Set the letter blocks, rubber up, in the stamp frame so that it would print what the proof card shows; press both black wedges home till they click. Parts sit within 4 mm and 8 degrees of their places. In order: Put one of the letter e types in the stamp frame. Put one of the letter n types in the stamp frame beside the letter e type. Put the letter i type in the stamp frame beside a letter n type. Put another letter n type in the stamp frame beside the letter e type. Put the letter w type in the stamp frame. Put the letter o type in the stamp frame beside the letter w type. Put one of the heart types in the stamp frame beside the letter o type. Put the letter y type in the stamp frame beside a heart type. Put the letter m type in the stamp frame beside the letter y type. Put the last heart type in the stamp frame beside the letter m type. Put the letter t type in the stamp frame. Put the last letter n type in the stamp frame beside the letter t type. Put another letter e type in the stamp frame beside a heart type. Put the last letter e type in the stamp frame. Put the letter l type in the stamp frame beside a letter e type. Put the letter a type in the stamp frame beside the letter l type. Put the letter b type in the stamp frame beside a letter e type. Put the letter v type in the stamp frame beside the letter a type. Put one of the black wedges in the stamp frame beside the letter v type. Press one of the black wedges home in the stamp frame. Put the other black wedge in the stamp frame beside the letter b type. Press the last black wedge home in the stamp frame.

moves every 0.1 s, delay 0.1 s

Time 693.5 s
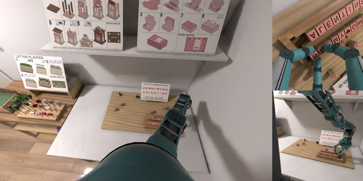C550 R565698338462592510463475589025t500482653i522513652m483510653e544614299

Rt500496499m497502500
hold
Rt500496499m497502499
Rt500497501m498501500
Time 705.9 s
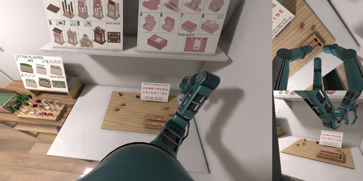C550 R577625346519598509526504403026t500479652i518511653m482511653e544621293

R504464508502496491500
R502479505501498494500
R501491502
hold
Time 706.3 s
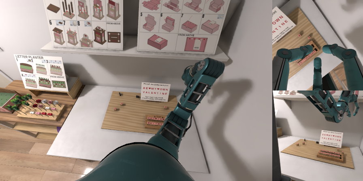C550 R579614349528595511530502405026t500479652i518511653m482511653e545615297

R500500500
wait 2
R500502500
R500506500e500507499
R500512500e500512500
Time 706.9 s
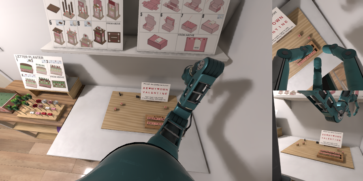C550 R579614349528595511530503405026t500479652i518511653m482511653e545615297

R500516500500499500500e501517500
R500519500e500520500
R500523500e499523499
R500527500e498525498
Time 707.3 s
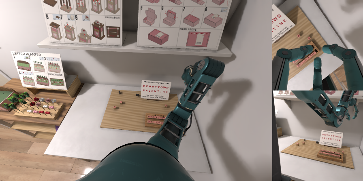C550 R579615349528595512531503405026t500479652i518511653m482511653e545614297

R500524500e499524499
R500522500e500522500
R500521500e500522500
R500521500e500522500
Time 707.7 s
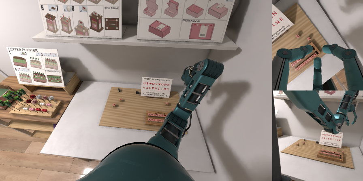C550 R579616349528595512531503405026t500479652i518511653m482511653e545615297

R500521500e500522500
R500522500e500522500
R500523500e499523500
R500522500e499522500
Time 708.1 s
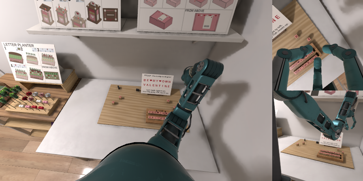C550 R579616349528595512531503405026t500479652i518511653m482511653e545616297

R500521500e500521500
R500521500e500521500
R500520500e500521500
R500520500e500521500
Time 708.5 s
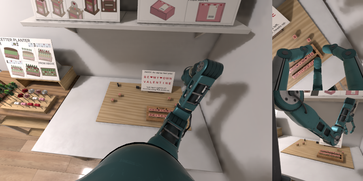C550 R579616349528595512531503405026t500479652i518511653m482511653e545616297

R500521500e500521500
R500521500e499522500
R500520500e500521500
R500520500e500521500
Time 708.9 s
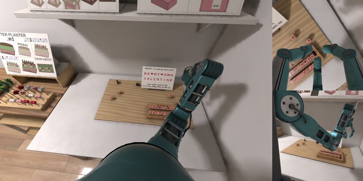C550 R579616349528595512531503405026t500479652i518511653m482511653e545616297

R499520500e500521500
R499521500e499522500
R500521500e500522500
R500521500e500522500
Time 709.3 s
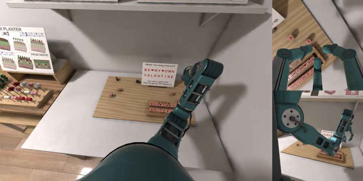C550 R579616349528595512531503405026t500479652i518511653m482511653e545616297

R500520499e500521500
R500516500e501518501
R500511500e502514502
R500507500
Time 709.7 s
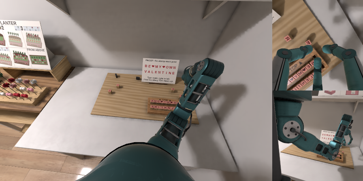C550 R579614349528595512531503405026t500479652i518511653m482511653e545615297

hold
hold
hold
hold
R488502510501500504500
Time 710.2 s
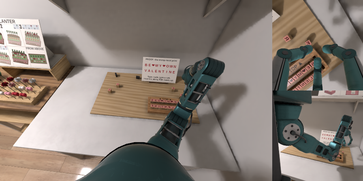C550 R579614349528595512531503405026t500479652i518511653m482511653e545615297

R474503520502500509500
R461503528500497512500
R452504532497494514500
R447503533494491512500
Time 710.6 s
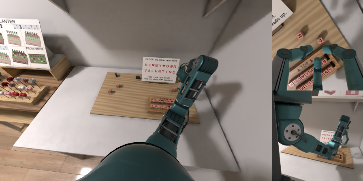C550 R563616360512599512534507406026t500479652i518511653m482511653e540612303

R446503532492488509500
R444502531491485505500
R443502530491483503500
R443502529492481500500
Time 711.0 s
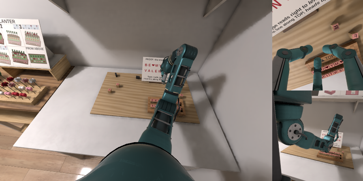C550 R542617372502600501550500413026t500479652i518511653m482511653e529604314

R443502529493480497500
R443503529495479494500
R444506531497477491500
R447510533499474486500
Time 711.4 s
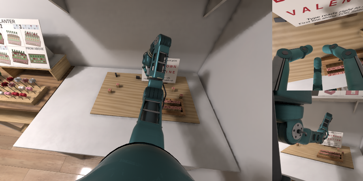C550 R518618384509599491573487433026t500479652i518511653m482511653e513592323

R452515535502473483500
R465521535506476483500
R480525532509480486500
R493522521507488491500
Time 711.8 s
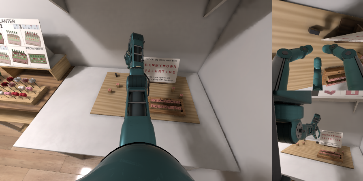C550 R501626399534594502587469462026t500479652i518511653m482511653e498581327

R500515509
R502508502
hold
hold
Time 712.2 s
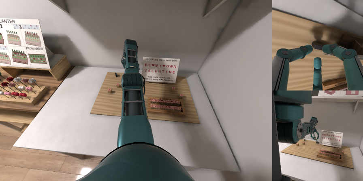C550 R499631403539592509588466467026t500479652i518511653m482511653e496582326

hold
R504507501500498500500
R507514501500497500500
R507517500500498500500
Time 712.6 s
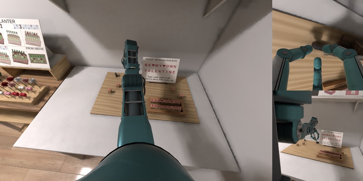C550 R500633403538592510589466468026t500479652i518511653m482511653e498584326

R505516500
R502512501
R501507500
R500503500
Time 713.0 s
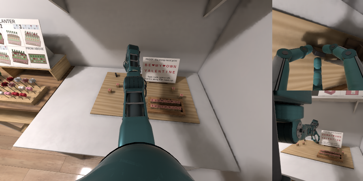C550 R502639403538592510589466469026t500479652i518511653m482511653e498585326

hold
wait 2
Ri497498500m503498500
hold
hold
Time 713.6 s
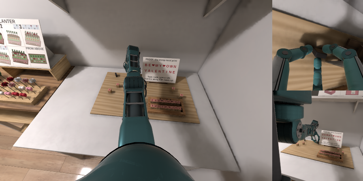C550 R502640403538592510589466469024t500479652i517510653m483510653e498585326

Ri497498500m503498500
Ri497498500m503498500
Ri497498500m503498500
Ri496498500m504498500
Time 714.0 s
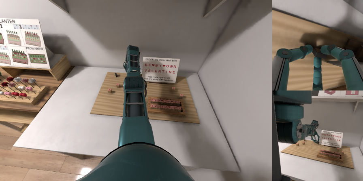C550 R502639403538592510589466469018t500479652i513508654m487508653e498585326

hold
Ri496498499
Ri494497498m504498499
Ri493496497m505497498
Rm506496497
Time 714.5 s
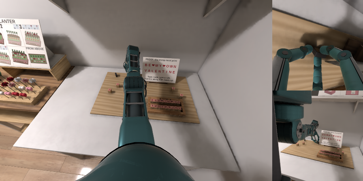C550 R502639403538592510589466469017t500479652i512507654m487507654e498585326

R500500500m507496497
R500496500e501497500
R500488500e501489500
R500480500e500481500
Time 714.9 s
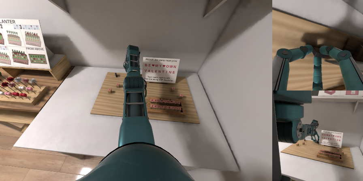C550 R502639403538592510589466469017t500479652i512507654m487507654e498585326

R500474500e500477500
R500474500e500478500
R500479500e500480500
R500481500e500480500
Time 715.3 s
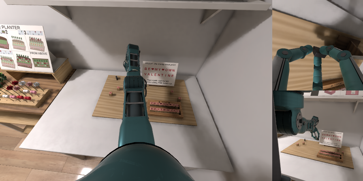C550 R502638403538592510589466469016t500479652i512507654m488507654e498586326

R500481500e500480500
R500482500e500481500
R500488500e501484499
Re501492499
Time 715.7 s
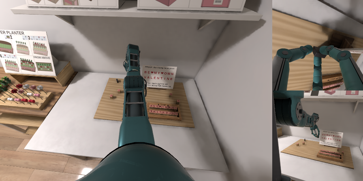C550 R502638403538592510589466469016t500479652i512507654m488507654e498585326

hold
R500501500
hold
hold
R493497499499489506500
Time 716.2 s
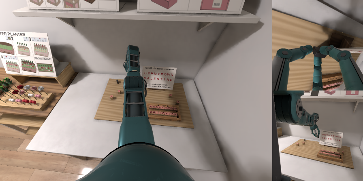C550 R502639403538592510589466469016t500479652i512507654m488507654e498585326

R485496499499477512500
R479496500501466512500
R475497500504459510500
R475499499506455505500
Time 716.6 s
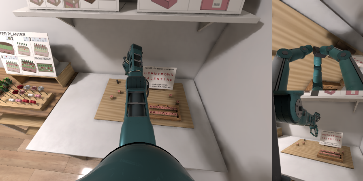C550 R493638403515596524597481514016t500479652i512507654m488507654e501585326

R478503499508454500500
R481508497509453496500
R484513493509453494500
R488520485505453493500
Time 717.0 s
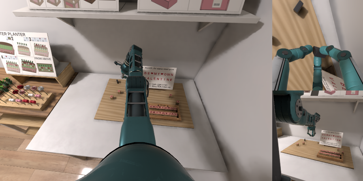C550 R485640403498592539572474564016t500479652i512507654m488507654e500587326

R492526479501456493500
R495530478498467494500
R498530482498480496500
R499522490500491497500
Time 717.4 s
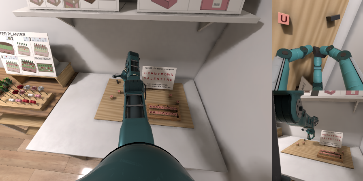C550 R481652395485592536524469592016t500479652i512507654m488507654e498592324

R500513497502498498500
R500506500
hold
hold
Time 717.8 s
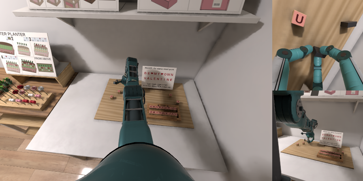C550 R481657393485592536519467592016t500479652i512507654m488507654e497596322

hold
R500501500
R500503500
R500504500
R500504500
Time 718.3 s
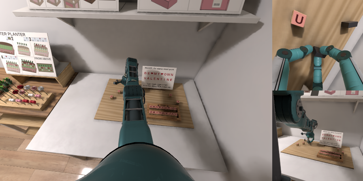C550 R481658393485592536520467592016t500479652i512507654m488507654e497596323

R500503500
R500502500
hold
hold
Ri503502500m497502500
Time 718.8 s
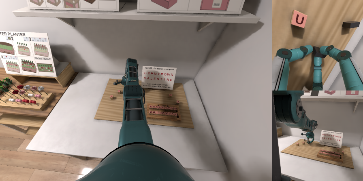C550 R481659393485592537520467592016t500479652i512507654m488507654e497596323

hold
hold
Ri503502500m497502500
Ri503502500m497502500
hold
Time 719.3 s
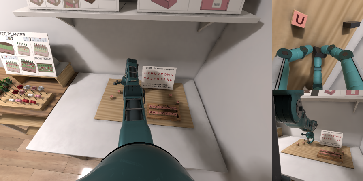C550 R481659393485592536520467592022t500479652i516509654m484509654e497596323

Ri502501499m497502499
Rm498501499
hold
hold
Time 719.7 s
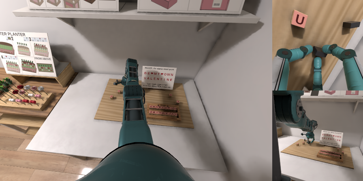C550 R481659393485592536520467592026t500479652i518510653m481511653e497596323

hold
R500493500502500500500t500495500i505503500m496502500
R500488502504501501500t500490500i509505500m492505500
R500493504508502501500
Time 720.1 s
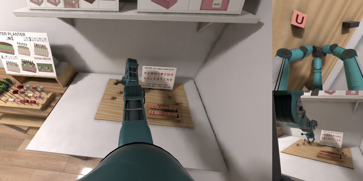C550 R481657393485591538520465591031t500476652i520512653m479512653e497599321

R500498503513503501500
R500500499516504502500
R500497495517506504500
R500489492518510506500
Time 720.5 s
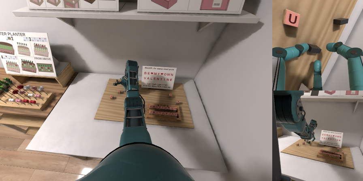C550 R481655394485582556526449582046t500469652i527516653m473516653e498617311

R501480490517515509500
R501468490511525516500
R502461492503534522500
R502465494493538524500
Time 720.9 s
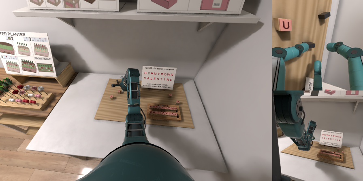C550 R482644391492567574557442558046t500469652i527516653m473516653e499628301

R502475495484538523500
R503483497478538522500
R504489498475539521500
R504494500474540520500
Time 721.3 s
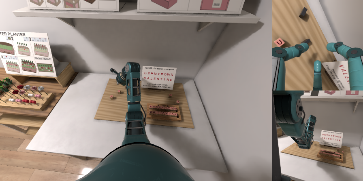C550 R484634388507586550597483516046t500469652i527516653m473516653e499620308

R504498502475541518500
R504503504477542517500
R504507506479544516500
R505513509483546516500
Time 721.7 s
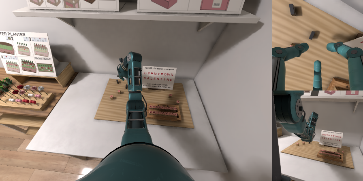C550 R485636389502599513590504456046t500469652i527516653m473516653e501610315

R506518512487546516500
R506525514490542518500
R505528514494534518500
R503524508498521512500
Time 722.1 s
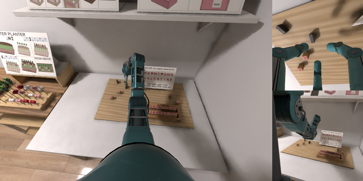C550 R486644393483599500551509415046t500469652i527516653m473516653e504611315

R501516502
hold
hold
R500501500500500500500
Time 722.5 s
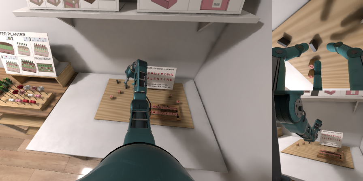C550 R487649395476597502540512409046t500469652i527516653m473516653e505613314

hold
hold
R496508500500501500500
R493515500500503500500
